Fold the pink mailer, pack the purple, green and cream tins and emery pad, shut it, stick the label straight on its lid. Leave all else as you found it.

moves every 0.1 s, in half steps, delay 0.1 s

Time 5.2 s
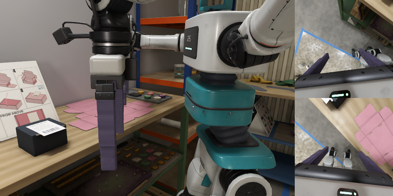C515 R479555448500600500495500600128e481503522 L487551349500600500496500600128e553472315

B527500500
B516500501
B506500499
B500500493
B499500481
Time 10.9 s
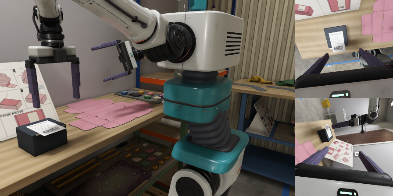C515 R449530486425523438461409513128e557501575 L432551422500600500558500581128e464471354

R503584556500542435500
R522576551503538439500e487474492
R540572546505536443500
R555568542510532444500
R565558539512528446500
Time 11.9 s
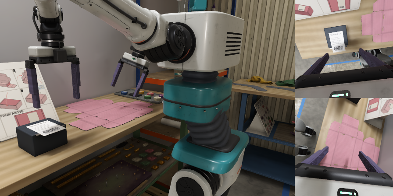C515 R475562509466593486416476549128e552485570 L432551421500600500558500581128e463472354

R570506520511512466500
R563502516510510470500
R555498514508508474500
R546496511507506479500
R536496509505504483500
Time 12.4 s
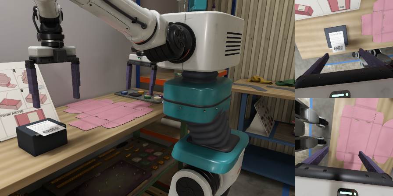C515 R492563514491599496417494556128e551481568 L432551421500600500558500581128e463472354

R525496506504502489500e498502498
R515496504503502493500
hold
hold
hold
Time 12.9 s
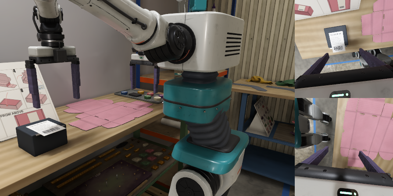C515 R498562515500600500418500558128e550480568 L432551421500600500558500581128e464472354

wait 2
L500500498502500500500
L497498496504498499500
L495498495506498499500e508508487
L495498493506500499500e508510487
L497500492508500497500e509516482
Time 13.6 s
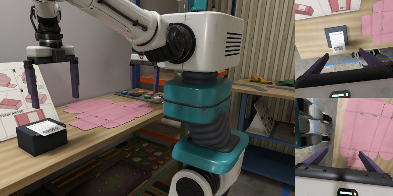C515 R498562515500600500418500558128e550480568 L431551421500600503557497582128e465474352

L497500494510498496500e509522480
R500500500 L495500497512498496500e511524478
L495502497514500496500
L498504500514502496500e509536478
L499506504516504496500
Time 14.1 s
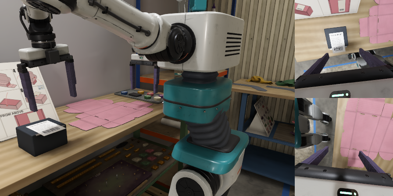C515 R498562515500600500418500558128e550480568 L430551419504599514557487581128e467481346

L500506510517506495500e505540483
L501506518519508495500e504540485
L504506526519510495500e498546490
L507506533521512495500e493558495
L508506541521516495500e488558502
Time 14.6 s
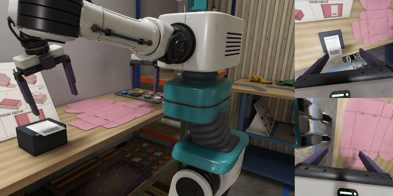C515 R498562515500600500418500558128e550480568 L430552423509595529560472575128e468493342

L510502549522518497500e483554511
Re500500498 L513500557522522497500e478552516
L514496565522526499500
L518490576524532500500e463546536
L522488578521532503500e464536540
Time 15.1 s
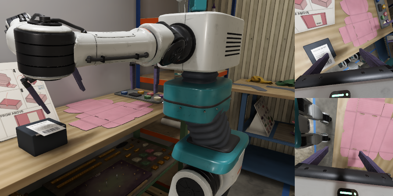C515 R498562515500600500418500558128e550480568 L434553437520586546572455553128e463508346

L524484575519532505500e462524544
L528480575517534507500e461516549
L528476575515536508500e460508553
L531474572512536510500e459498559
L531474568510536513500e461488561
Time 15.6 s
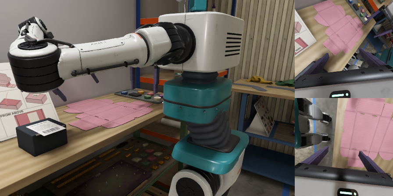C515 R498562515500600500418500558128e550480568 L441548458533579552586452518128e452514359

L532474562506538515500e464478558
L531474556505536517500e467470562
L530474550503534518500e472462557
L527476542501534520500e476454556
Re500500500 L522478537499532520500e482450553
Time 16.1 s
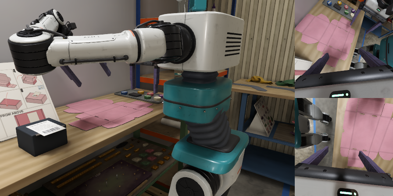C515 R498562515500600500418500558128e550480568 L449541475538582543592465484128e442508376

L519480531497528521500e488448551
L514480526497526521500e493446546
L509482521495524521500e498444539
L506484515495522521500e502446536
L504484512495518521500e505450532
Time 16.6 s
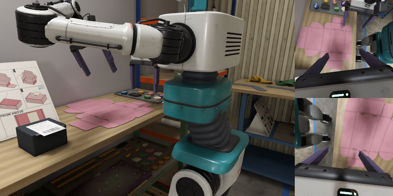C515 R498562515500600500418500558128e550480568 L454536483531590530590483459128e439493390

L499486508493516519500e508450527
L497488507493514517500e510452525
L497488505494510515500e509462519
L496490503496508513500e510466515
L494490501496508511500e510470513
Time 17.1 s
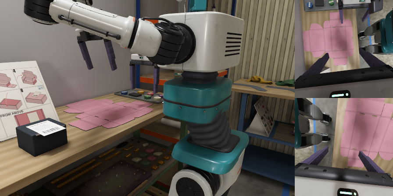C515 R498562515500600500418500558128e550480568 L454532486518596521585495447128e441480398

L496492501497506509500e508478511
L498494500497504507500e505484507
L498498500
hold
L498500500
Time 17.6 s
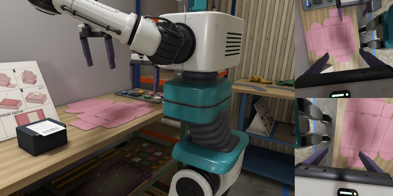C515 R498562515500600500418500558128e550480568 L453530486512598517582500443128e443474400

hold
hold
R499510494500500500460 L500544524504500497460
R500520488500500500460 L497588547509500495460e485538523
R500524486500498500460 L496606555511502494460e484548529
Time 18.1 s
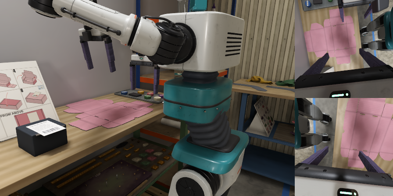C515 R498564514500600500418500558128e550480567 L453537489514597519582500443128e442476401

R500522484500498500460 L496602555511500494460e487548530
R500522484500500500460 L498602555511500494460
R498522484500500500460 L496602555511500494470
R500522484500500500460 L494604556511500494500
R500522484500500500463 L496602555511500494500e498558537
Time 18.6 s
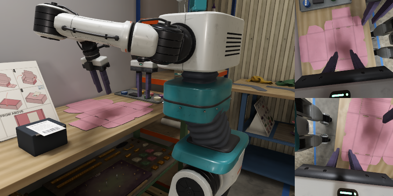C515 R498570510500600500418500557027e545483566 L452565505520594528582500442050e438491410

R500522484 L498600553511500494500
R500520486 L497592547509500495500
R500520486 L498572529
R500522484 L500548512504498499500
R500522484 L501524504
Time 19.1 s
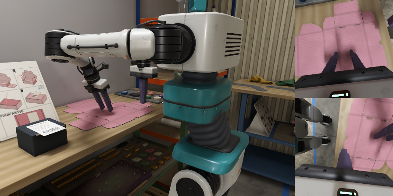C515 R498576506500600500418500557000e541486564 L452589516525591534581500442050e439507420

R498522484 L498508498
R498522486 L492508489
R498522486 L484508478
R500522484 L479508469e495494481
R500522484e481506485 L481510471
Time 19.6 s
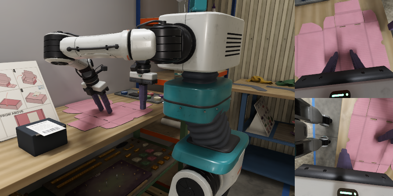C515 R498582501500600500418500557000e536489561 L450589514525590536582500443050e438509418

R498522484 L489516481
R498520486 L497522492
R499512492 L499524494
R498504498
hold
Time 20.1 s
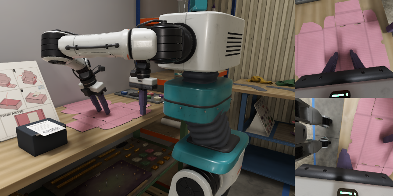C515 R498587498500600500418500557000e532491558 L448590512525590536582501443050e438508416

hold
hold
hold
R496500503
hold
R496502503
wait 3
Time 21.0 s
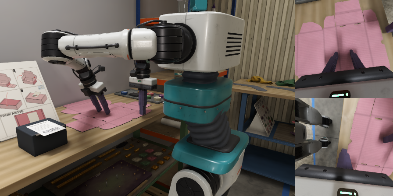C515 R497587498500600500418500557000e532492559 L448590512525590536582500443050e438508416

R498520502
R499538506500502500500
R490528512
R482510513
R483504511
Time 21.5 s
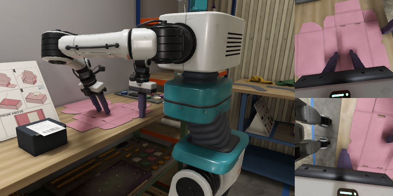C515 R496592499500600500418500558000e532495559 L448590512525590536582501443050e438508416

R487502508
R487494508505500503500 L499524494
R487486508507500509500
R487476508511500517500
R483468509514500522500
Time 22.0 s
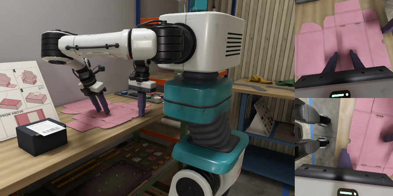C515 R496590500497600503418496558000e532494558 L448590512524590536582501443050e438508416

R479464511516500524500
R472462516516500524500e498458486
R465464522511500517500
R459468525
R450478532495500495500
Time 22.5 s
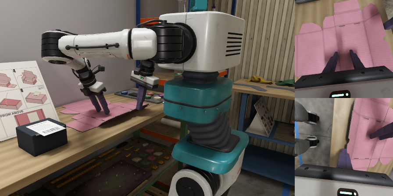C515 R492581503482597513420477556000e532485556 L448590512524590536582501443049e438508416

R445490535487500484500
R443506539482502478500 L503524493496502501500
R447522537480502475500
R454524531487500484500
R462530528
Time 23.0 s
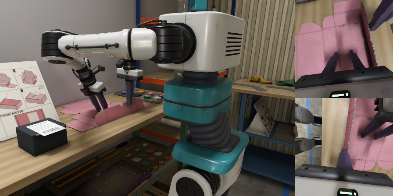C515 R479580512500600500419500558000e533489559 L448590512524590536582501443049e438508416

R473532520
R482530513
R489522510
R495516507
R510500502
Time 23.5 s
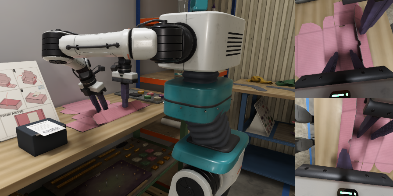C515 R475584515501600500418501558000e531494558 L448590512524590536582501443049e438508416

R529484502e520476513
R557478515
R577480528
R585498537
R580516544
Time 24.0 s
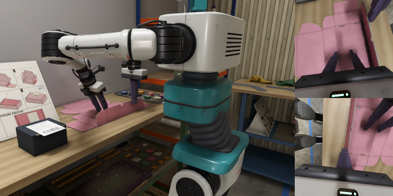C515 R486580517500600500418500558000e540489564 L448590512524590536582501443049e438508416

R558524550e560504533
R532526550
R497518545
R467510537
R447504522
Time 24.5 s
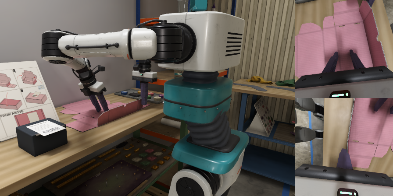C515 R497585531500600500418500558000e554491572 L448590512524590536582501443049e438508416

R440502507
R438502489
R443502474e447502470
R455500460e453494469
R468500448
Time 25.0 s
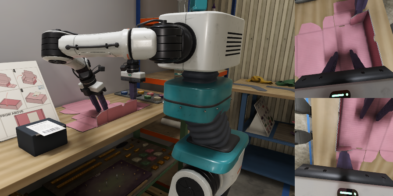C515 R483585529501600500418501558000e543493567 L448590512524590536582501443049e438508416

R489500439
R509502438
R510502462
R501502494500504500500
R490502540500524500500
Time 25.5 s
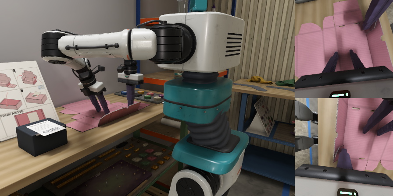C515 R481585516500600501419500558000e535492561 L448590512524590536582501443049e438508416

R485502575500546500500
R504502578498564500500e537498527
R522502565498576500500e543492528
R512500565500574500500e536492521
R493502570500570498500
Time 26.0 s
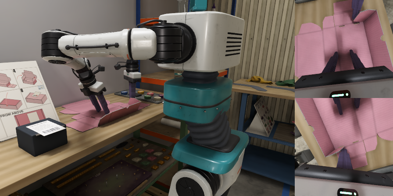C515 R483585533500600500460500592000e543492567 L448590512524590536582501443049e438508416

R479502572500568498500
R474504569500568500500
R469508563502568500500
R463512560502566500500e482508491
R459512559500566500500e476512488
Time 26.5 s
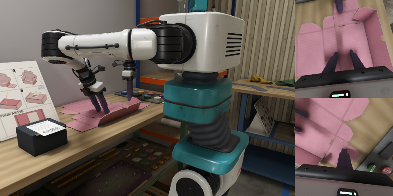C515 R476586552501600500525500597000e546494569 L448590512524590536582501443049e438508416

R462512553500562500500e475512486
R477508532502538500500e484510490
R490504512502512502500e493502497
Re502500502
hold
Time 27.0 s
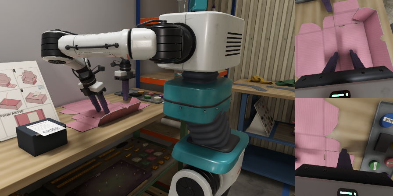C515 R470588561500600500558500581000e541496566 L448590512524590536582501443049e438508416

R500502500
hold
R496504501
R488518504500498500500
R483530505500496498500
R481522497
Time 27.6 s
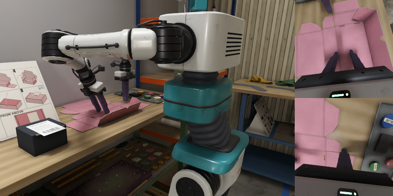C515 R470588561500600500558500582000e540498565 L448590512524590536582501443049e438508416

R484508486500498500500
hold
R495500495
R495494495
R495484493
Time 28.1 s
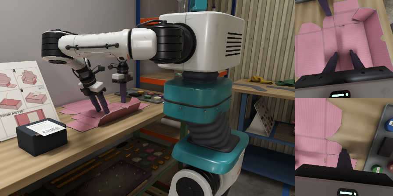C515 R467592560501600501556499583000e537500563 L448590512524590536582501443049e438508416

R493476491
R490470489
R487466482e495478495
R482464476e493476491
R477468469e488484488
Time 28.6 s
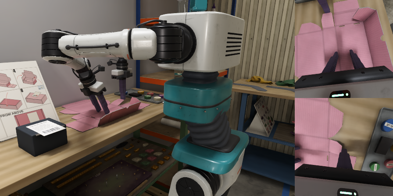C515 R466585559501600501556499583000e537496563 L448590512524590536582501443049e438508416

R474476462e485486484
R469488454
R466500453
R469508458
R472518462
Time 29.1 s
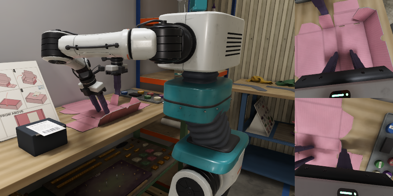C515 R460579550501600500556499583000e531493558 L448590512524590536582501443049e438508416

R474530466
R477536471
R483542480
R488542490
R495528497
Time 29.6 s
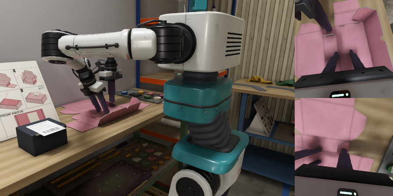C515 R453586540501600500556500583000e524499551 L448590512524590536582501443049e438508416

R499504496498494502500
R503464483493466507500e519472521
R507434467488436512540e533460533
R516444459487422518540e545470544
R524474456489420522540
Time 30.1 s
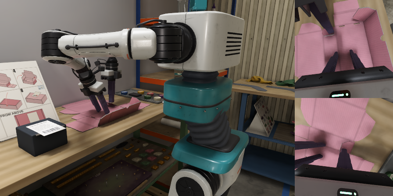C515 R453584537497600496540505592000e527496555 L448590512524590536582501443049e438508416

R527494455492420524540
R527504455492422526540
R528510457492426526538e544520534
R526512460493430523500
R523518464495440521500
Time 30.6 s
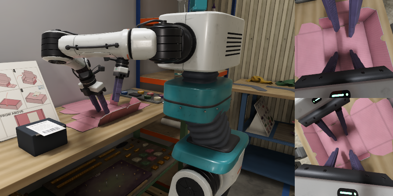C515 R461579523482596478457512590050e541498566 L448590512524590536582501443049e438508416

R516522473497452519500
R513524478499462516500
R511526482500468514500
R510530486500476512500
R507534493499486508500
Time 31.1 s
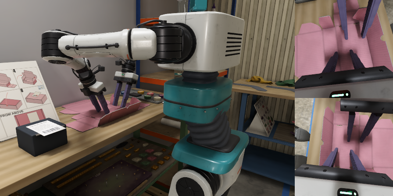C515 R466584516478592468423504564050e547506570 L448590512524590536582501443049e438508416

R504538497498494502500e502518500
R500536500e495512497
R500526502
R500528502
hold
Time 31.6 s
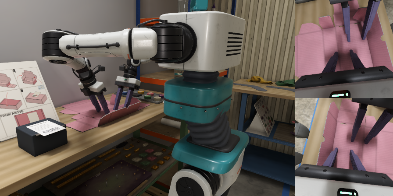C515 R467590514476590465417500556050e548509570 L448590512524590536582501443049e438508416

hold
L504494497496502501460
L505462493492502503460
L512434474486500512460
L522432446474498518500
L530438433471498519500
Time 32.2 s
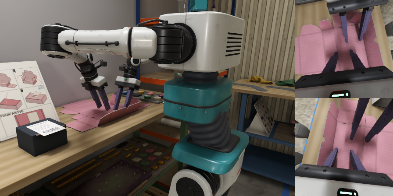C515 R467590514476590465417500556050e548509570 L450582509520593530582501442050e438501415

L535448426470498517469e510428498
L547466422474498514500e511438494
L560484418479500511500e508458489
L564500417481500509500e506470489
L556514420485500508500e505480493
